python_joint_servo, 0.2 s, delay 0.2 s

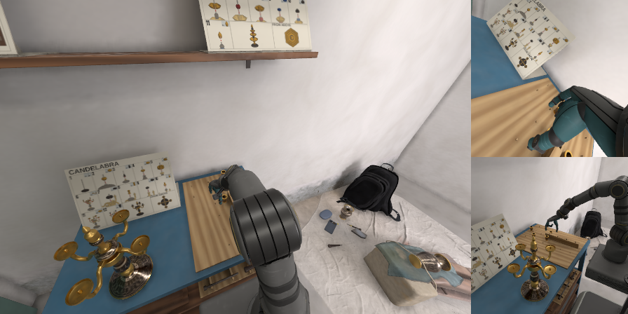R joints -54 13 -60 120 60 32 -66, 486 46 152, -2 9 -100, 95 31 1, 43, tips 13 1 105, 13 77 106, 5 36 62. Torso joints 459. Base. Camera 21 128 707, 76 -29 -59, -36 -93 0
arm.servo_j([-0.934, 0.225, -1.049, 2.091, 1.045, 0.560, -1.143])
arm.gripper.move(0.043)
arm.move_thumb(0.013, 0.001, 0.105)
arm.move_index(0.013, 0.077, 0.106)
arm.move_middle(0.005, 0.036, 0.062)
torso.move(0.459)
base.move(0.000, 0.000, 0.000)

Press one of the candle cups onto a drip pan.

arm.servo_j([-0.553, 0.621, -0.866, 1.854, 1.404, 0.662, -1.441])
arm.gripper.move(0.044)
arm.move_index(0.013, 0.077, 0.105)
arm.move_middle(0.005, 0.037, 0.062)
